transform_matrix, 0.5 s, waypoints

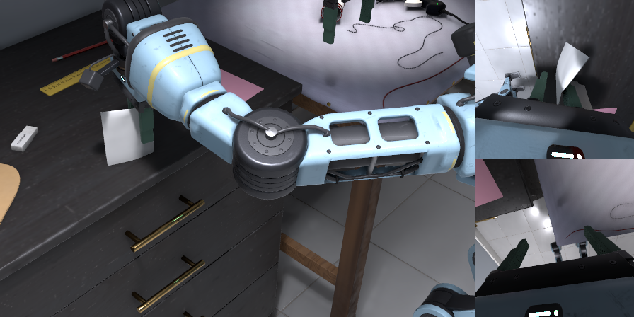R 497 45 159, 0 0 -100, 0 -100 0, 110. L 596 485 92, 0 -1 -100, 95 -30 0, 30. Camera -150 1082 780, 52 -59 -62, -74 -68 2
right matrix: 1.000 -0.002 -0.002 0.497 -0.002 -1.000 0.000 0.045 -0.002 0.000 -1.000 0.159; gripper: 0.110
left matrix: 0.302 0.953 -0.001 0.596 0.953 -0.302 -0.008 0.485 -0.008 0.002 -1.000 0.092; gripper: 0.030

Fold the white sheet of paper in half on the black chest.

right matrix: 1.000 -0.001 -0.001 0.497 -0.001 -1.000 0.000 0.045 -0.001 0.000 -1.000 0.159
left matrix: 0.302 0.953 -0.001 0.595 0.953 -0.302 -0.008 0.485 -0.008 0.001 -1.000 0.158
